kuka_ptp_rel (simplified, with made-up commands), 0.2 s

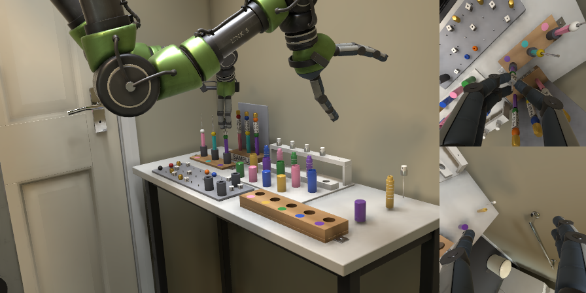R joints 16 2 118 9 -104 13, 578 -349 300, 78 -24 -58, 47 -39 79, 126, tips 0 -75 146, 12 74 147, -12 74 147. L joints -6 26 65 -33 -69 -125, 657 221 141, -6 3 -100, 71 70 -2, 3, tips 0 11 146, 12 -11 147, -12 -6 146. Torso joints 779. Base. Camera -174 -952 416, 55 80 -24, 81 -58 -7

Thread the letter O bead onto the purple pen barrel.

L: PTP_REL {A1 0.04, A2 0.09, A3 -0.55, A4 -0.09, A5 0.41, A6 0.24}
L: GRIP(0.0)
